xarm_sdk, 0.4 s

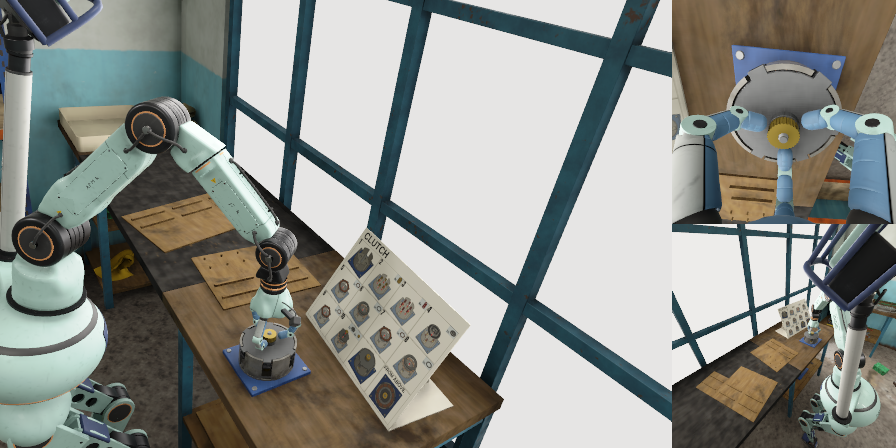R 351 -337 82, 2 -1 -100, -91 41 -2, 43, tips 0 -29 132, 27 14 133, -25 16 133. Base. Camera -154 -1129 922, 56 68 -48, 81 -56 15
arm.set_servo_cartesian([350.7, -336.9, 82.1, -179.0, 0.1, -114.5])
arm.set_gripper_position(257)
arm.move_thumb(0.0, -28.9, 132.5)
arm.move_index(27.1, 13.6, 132.6)
arm.move_middle(-24.7, 15.7, 132.7)
base.move(0.0, 0.0, 0.0)

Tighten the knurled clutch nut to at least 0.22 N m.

arm.set_servo_cartesian([350.7, -337.0, 90.1, -179.0, 0.1, -114.4])
arm.set_gripper_position(266)
arm.move_thumb(0.0, -30.7, 132.5)
arm.move_index(27.1, 15.9, 132.5)
arm.move_middle(-26.7, 15.9, 132.8)
base.move(0.0, 0.1, 0.0)
